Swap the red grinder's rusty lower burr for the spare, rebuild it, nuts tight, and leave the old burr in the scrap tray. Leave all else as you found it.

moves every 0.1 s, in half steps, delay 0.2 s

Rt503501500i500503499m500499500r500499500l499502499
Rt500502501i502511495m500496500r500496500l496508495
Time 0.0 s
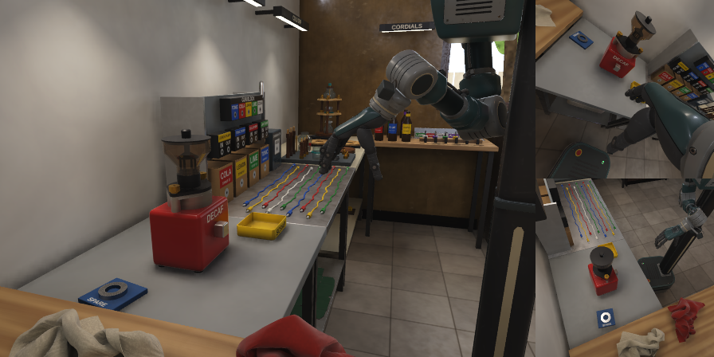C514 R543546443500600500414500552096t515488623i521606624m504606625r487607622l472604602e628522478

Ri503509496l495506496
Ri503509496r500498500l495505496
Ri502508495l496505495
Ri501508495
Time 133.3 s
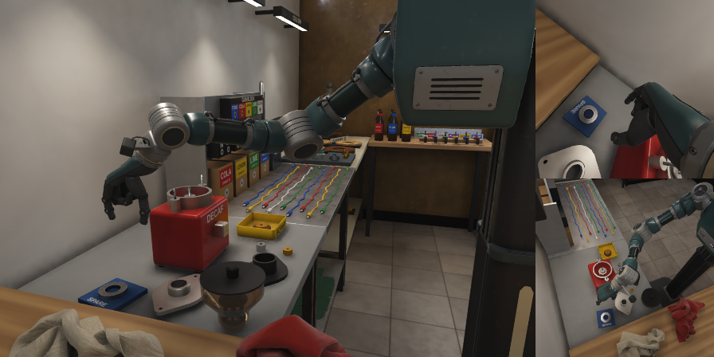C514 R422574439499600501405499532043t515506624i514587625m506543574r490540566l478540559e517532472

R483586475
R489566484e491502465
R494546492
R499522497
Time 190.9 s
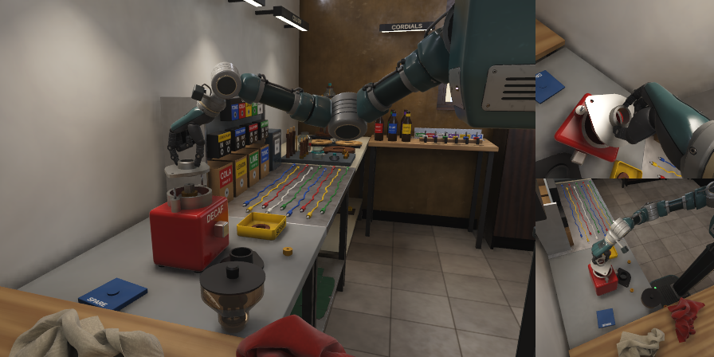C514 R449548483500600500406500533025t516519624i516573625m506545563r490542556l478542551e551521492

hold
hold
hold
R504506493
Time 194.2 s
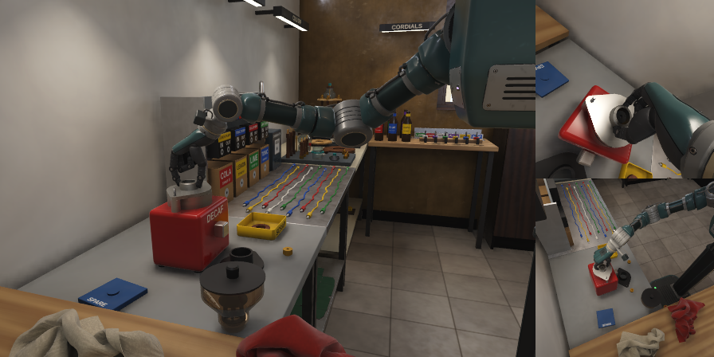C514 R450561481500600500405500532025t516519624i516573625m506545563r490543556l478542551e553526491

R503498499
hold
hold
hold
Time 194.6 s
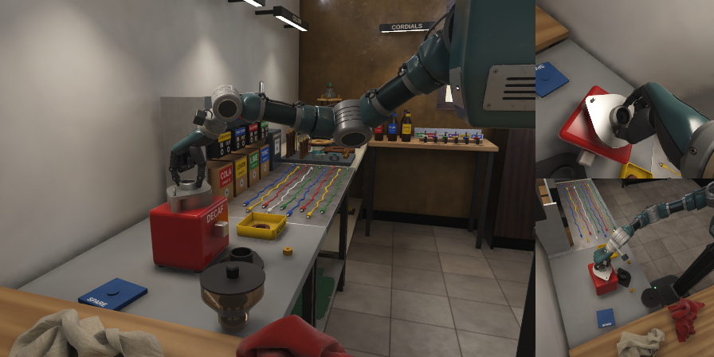C514 R450561481501600500405501532025t516519624i516573625m506545563r490542556l478542551e553526491

hold
Rt501510499i501491499
R503498497t500501500i500499500
R503496497t500499500i500501500
R501494496t500498500i500501500
R501476498t500498500i500501500
R506458496t500497500i500502500
R529450484t500492500i500508500m500499504r500498502l500499501
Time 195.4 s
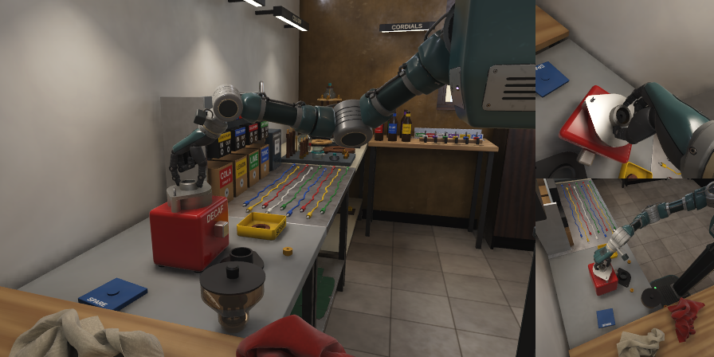C514 R450561481501600500405501532028t516518624i516576625m506545563r490542556l478542551e553526491

R556456472t500487500i500513500m500498507r500498506l501498505
R578480463t500485500i500515500m500498508r500500505l500498504
R591508457m500500506r500500504l501498504
R594528454m500501504l501499504
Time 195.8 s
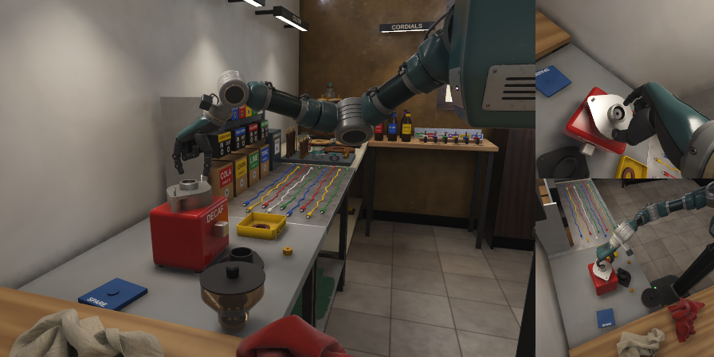C514 R458551477500600500405500532042t516507625i516586626m506543568r490540560l478540553e559525495

R594536454500500500500m500501503r500500502l501499504
R589546454t499500500r500500502l500500503e570522513
R586554457r500500502e567520508
R577566460501502498500r500500502e565522501
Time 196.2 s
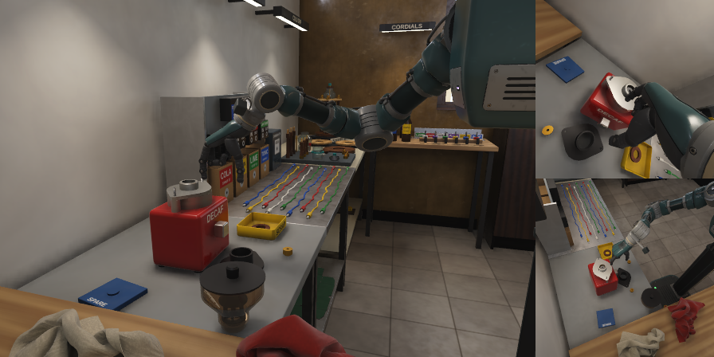C514 R477557468499600500405499532054t516499624i516594625m506544573r490541563l479539558e574531498

R568578466r500500502e563524496
R556588472i499500500e558524492
R544596477r500499501e551524488
R529596484
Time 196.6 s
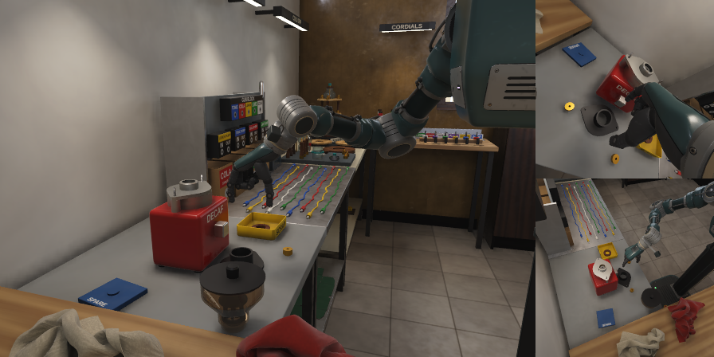C514 R491569461500600500406500533054t515500624i516594625m506544574r490541565l478539559e584535497

R518588489
R509566492
R504544495
R501522498
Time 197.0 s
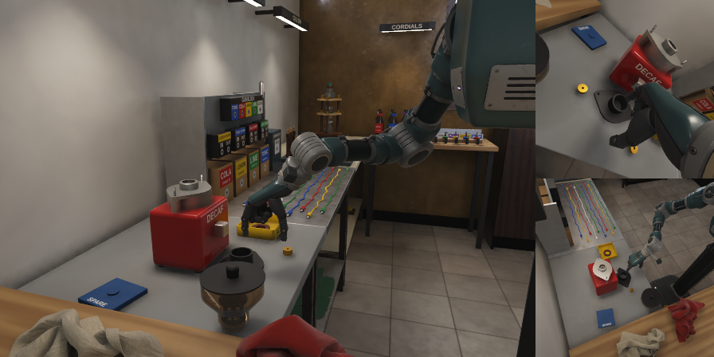C514 R499591458501600500406500533054t515500624i515594625m506544574r490540566l478539559e593541493

hold
hold
hold
hold
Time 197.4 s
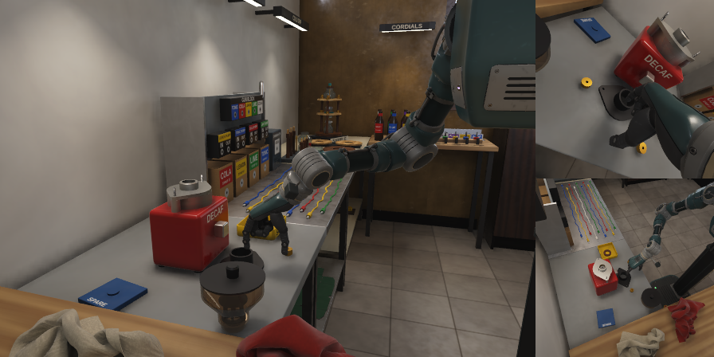C514 R499595458500600500406500533054t515500624i515594625m506544574r490540566l478539559e593542492

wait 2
R500498500500508500500
R496496501500516500500
R490494503499526502500
R485492506500532500500
R480492508500536500500
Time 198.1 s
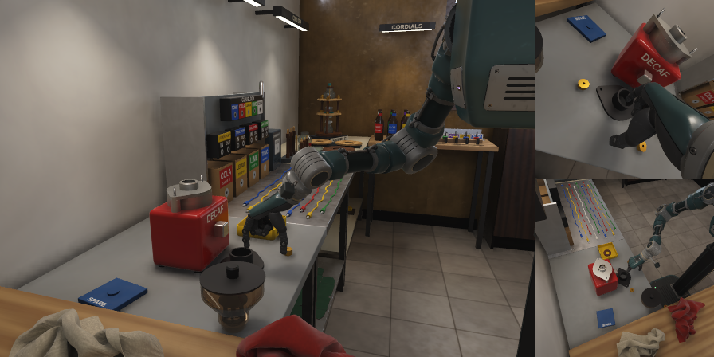C514 R497594458500600500410500543054t515500624i515594625m506544574r490540566l478539559e592544489

R476490509502536501500
R475490511502536501500e465514473
R475490513500536500500
R475490513500536500500
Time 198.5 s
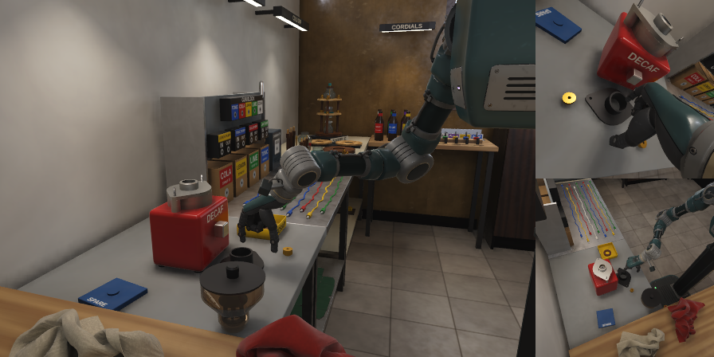C514 R492593461500600500424500565054t515500624i515594625m506544574r490540566l478539559e586548483

R475492511500534500500
R478496509500534500500
R480500510500534500500
R482506509500532500500
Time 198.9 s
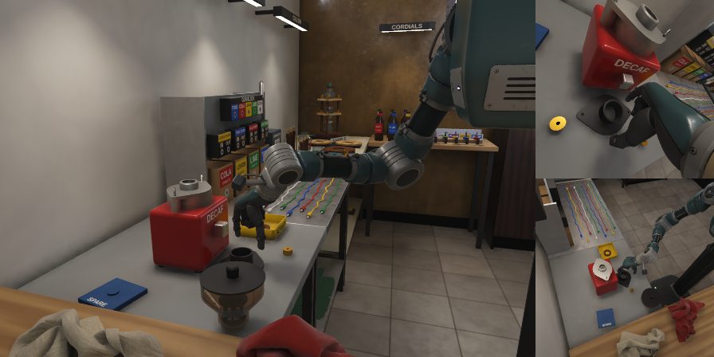C514 R488592463500600500440500580054t515500624i515594625m506544574r490540566l478539559e580550478

R485512506502528501500
R490512503502522501500
R498510499500514500500
R501506498500508500500
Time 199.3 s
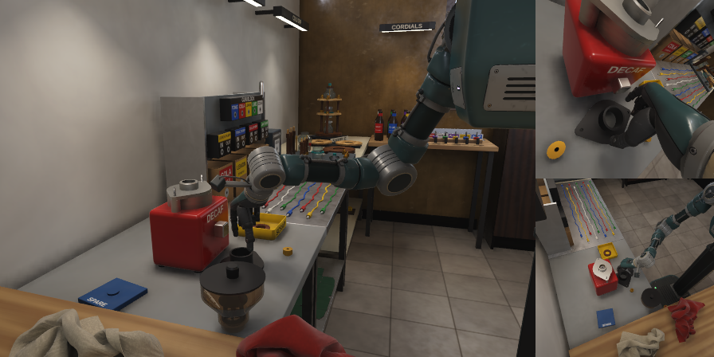C514 R484594466499600500461500592054t515500624i515594625m506544574r490540566l478539559e572552470

hold
R501500498
hold
hold
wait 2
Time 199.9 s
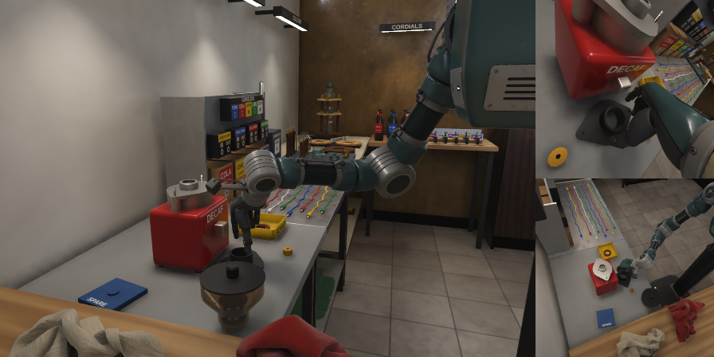C514 R484595466499600500464500593054t515500624i515594625m506544574r490540566l478539559e572552469

hold
R499522497t500504500i500495500
R499542497
R499548497t500504500e499502496
R499536497t500504500i500496500
R500520500t500504500i500495500
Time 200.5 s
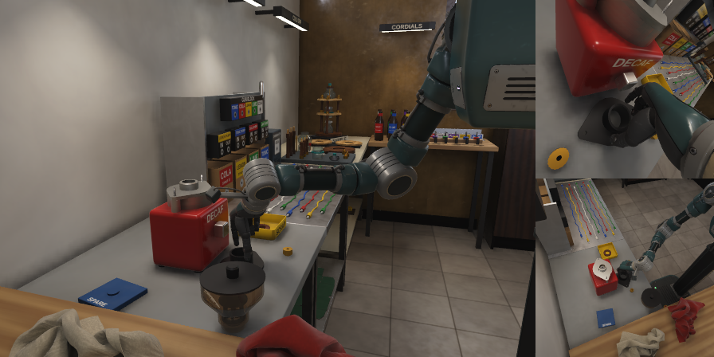C514 R483602465500600500464500593048t515503624i515589625m506544574r490540566l478539559e572553468

R503506499501498498500t500504500
Rt500504500i500495500
R501498498500500500500t500504500i500495500
Rt500504500i500495500
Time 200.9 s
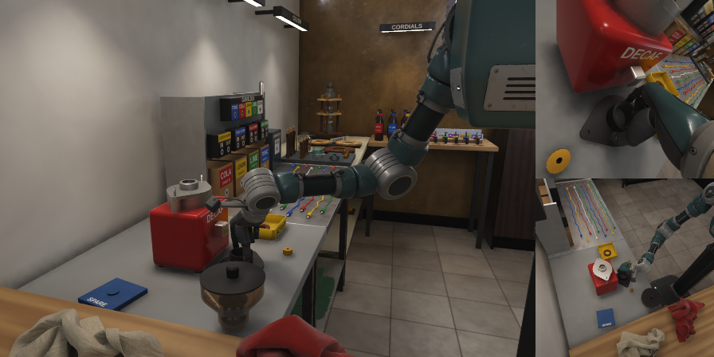C514 R483604466500600500463500593041t515508624i515584625m506544574r490540566l478539559e572553468

Rt500504500i500495500
Rt500504500i500495500
Rt500501500i500497500
Rt501507499i501492499m500500498r500501498l501500499
Rt501513499i502487498m500500497r500500497l501500497
Rt501515499i502486498m500500497
Rt501516499i502485498m500500497r500500497l501500497
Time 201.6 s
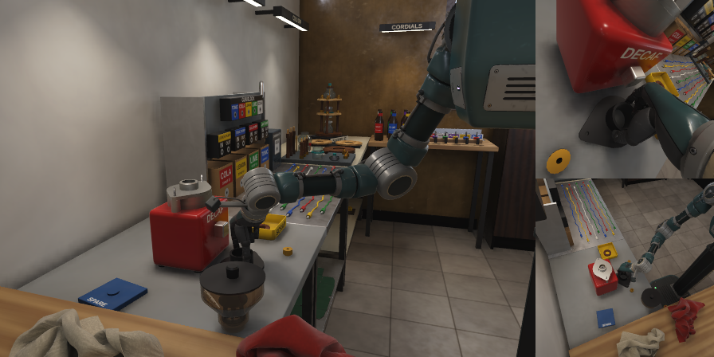C514 R483604466500600500464500593035t515511624i515578625m506544573r490540565l479539559e572553468

Rt501516498i501485498m500500497r500500497
Rm500500497l501501498
Rm500500497r500500497l500500498
hold
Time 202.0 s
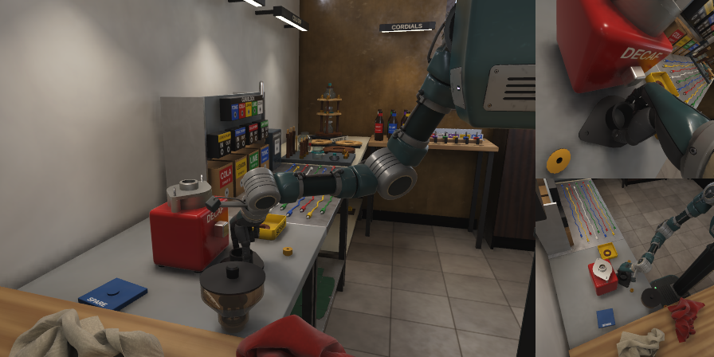C514 R483604466500600500464500593034t515512624i515578625m506544569r490540561l479539555e572553468

R501496498m500500497r500501497l500500498
R505478497
R510454495m500500497r500501498
R520426490m500501498r500501498l500501499
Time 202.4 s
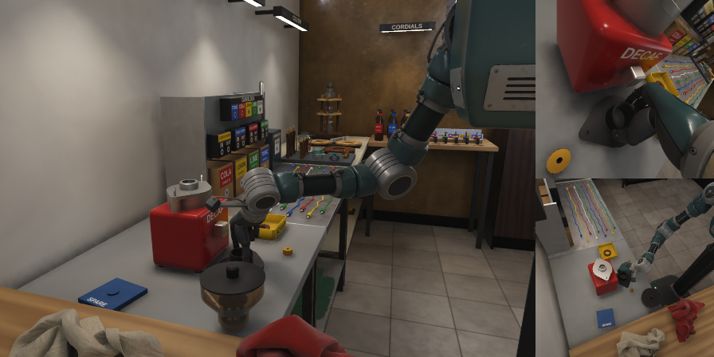C514 R483604466500600500464500593034t515513624i515578625m506544566r490540558l479539553e572553468

R526406486
R525396487e495488520
R518392491m500500499r499502499l500501499e482484521
R507390498e469480517
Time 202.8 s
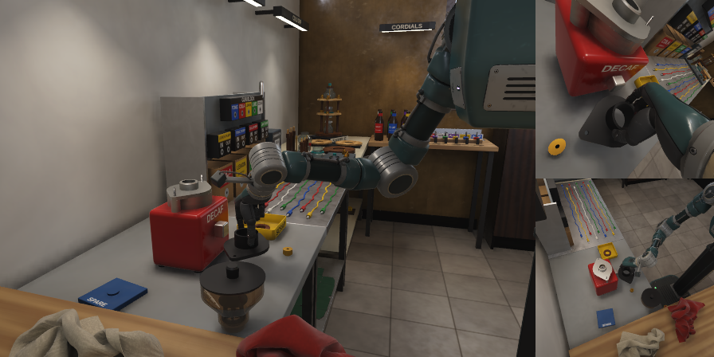C514 R488585464500600500464500593034t515513624i515578625m506545563r490541556l478541552e573551471

R493390502e460482501
R473394512500498500500e451506439
R457404521e442516398
R446422528e429494429
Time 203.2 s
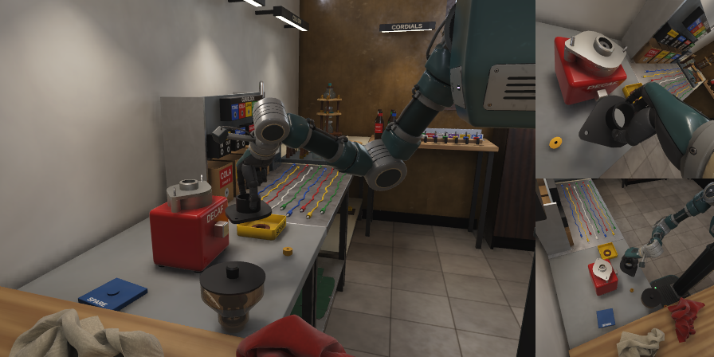C514 R486562465499600500463500593034t515513624i515578625m506545562r490543556l478541551e565549468

R430432538e421462484
R418444544
R411454544502498501500
R409462543
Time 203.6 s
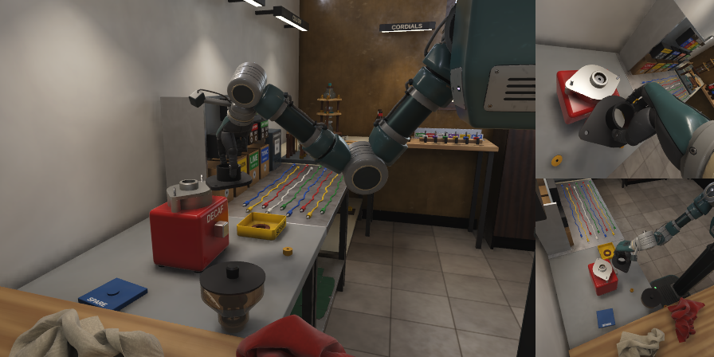C514 R472548473500600500463500593034t515513624i515578625m506545562r489543556l478541551e550544460

R409468543
R414486541
R426504538
R451520526
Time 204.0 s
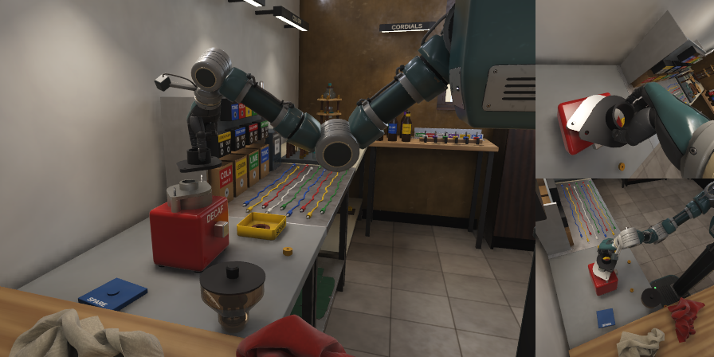C514 R455542482501600500462500593034t515513624i515578625m506545562r489543556l478541551e539534462

R476526509499498502500
R494520500
hold
hold
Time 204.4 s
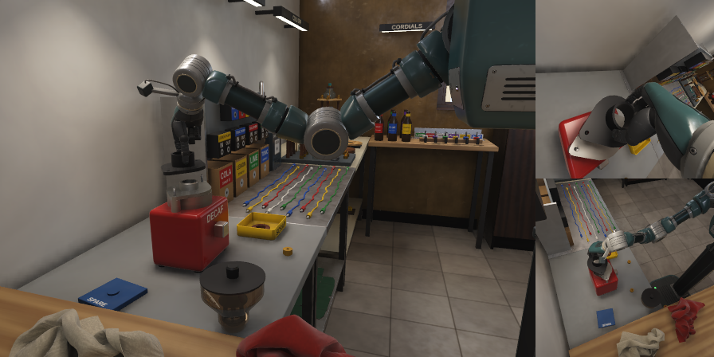C514 R446546487501600500462501592034t515513624i515578625m506545562r489543556l478541551e533528461

R501498496502500501500
Rt500515498
hold
hold
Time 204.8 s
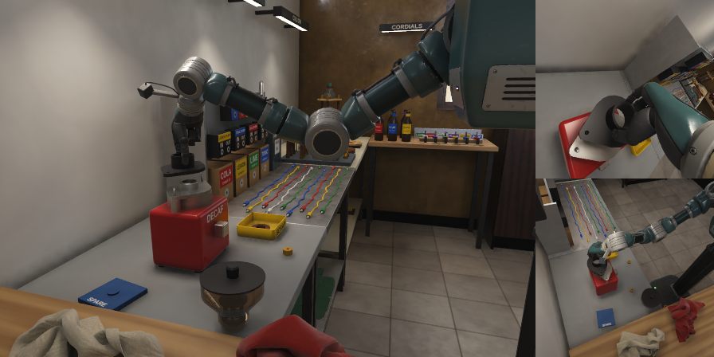C514 R446547487500600500462500592034t515513624i515578625m506545562r489543556l478541551e533528462

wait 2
R508504490
R514510484
R518516479
R518514479
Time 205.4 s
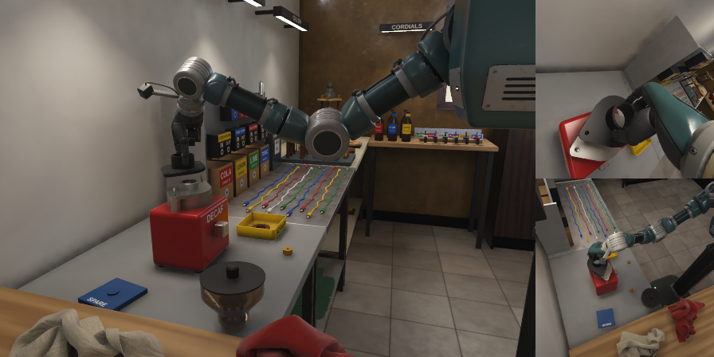C514 R446547486500600500462500592034t515513624i515578625m506545562r489543556l478541551e535530461

R517514480
R514510484
R508506490498500499500
R504500495
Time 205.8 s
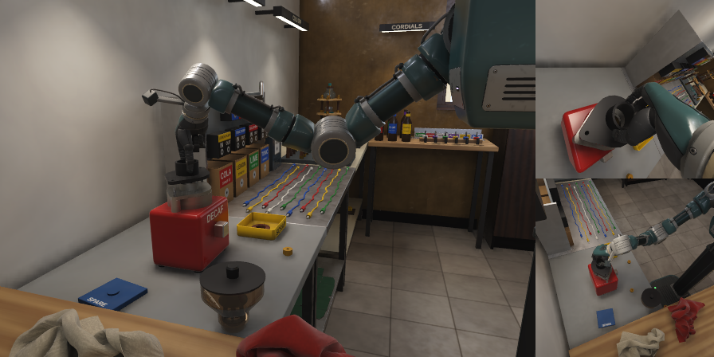C514 R450551482500600500462500592034t515513624i515578625m506545562r489543556l478541551e537534460

hold
hold
R501500498
R501504498
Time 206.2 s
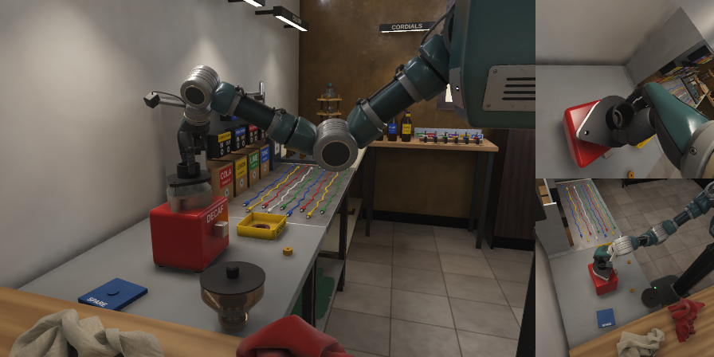C514 R450551481500600499462501592034t515513624i515578625m506545562r489543556l478541551e537534459

R501508496
R503510497
R503510497
R501510498e504500508
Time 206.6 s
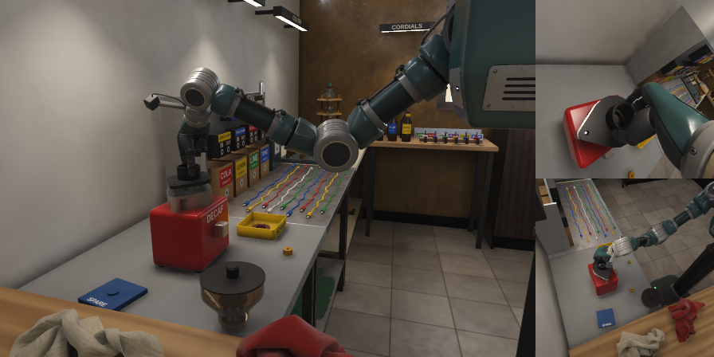C514 R450553481500600499462501592034t515513624i515578625m506545562r489543556l478541551e538534459

R501510498e502498507
R501510498
R501510496
R501510496
